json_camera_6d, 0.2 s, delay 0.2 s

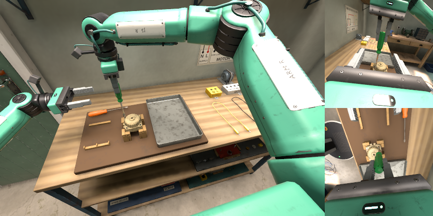R -182 -79 530, 0 73 68, -30 -65 70, 21. L -291 -50 528, 97 -19 18, 26 66 -71, 75. Base. Camera 582, 0 -73 -68
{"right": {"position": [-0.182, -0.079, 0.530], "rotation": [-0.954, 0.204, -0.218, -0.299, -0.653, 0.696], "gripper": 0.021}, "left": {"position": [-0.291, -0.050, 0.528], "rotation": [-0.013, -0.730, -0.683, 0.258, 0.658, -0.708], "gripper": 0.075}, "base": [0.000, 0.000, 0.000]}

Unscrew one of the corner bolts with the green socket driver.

{"right": {"position": [-0.181, -0.080, 0.532], "rotation": [-0.800, -0.407, 0.441, 0.600, -0.540, 0.590], "gripper": 0.000}, "left": {"position": [-0.291, -0.050, 0.528], "rotation": [-0.012, -0.730, -0.683, 0.258, 0.658, -0.708], "gripper": 0.075}, "base": [0.000, 0.000, 0.000]}
